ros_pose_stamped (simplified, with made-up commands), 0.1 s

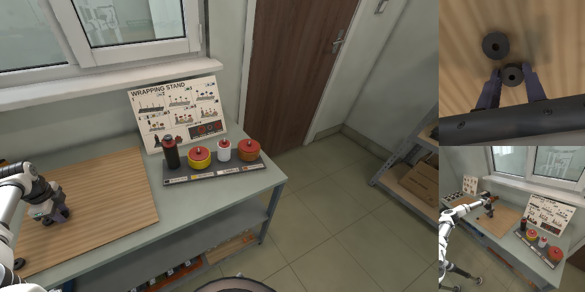R 475 623 21, 2 0 -100, 86 51 2, 31. Base. Camera 252 17 658, 72 15 -67, 20 -98 0
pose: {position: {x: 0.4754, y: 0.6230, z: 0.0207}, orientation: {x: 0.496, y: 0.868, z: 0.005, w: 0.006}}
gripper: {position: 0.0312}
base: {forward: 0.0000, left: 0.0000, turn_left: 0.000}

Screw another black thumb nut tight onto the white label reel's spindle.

pose: {position: {x: 0.4759, y: 0.6231, z: 0.0262}, orientation: {x: 0.496, y: 0.868, z: 0.005, w: 0.006}}
gripper: {position: 0.0251}
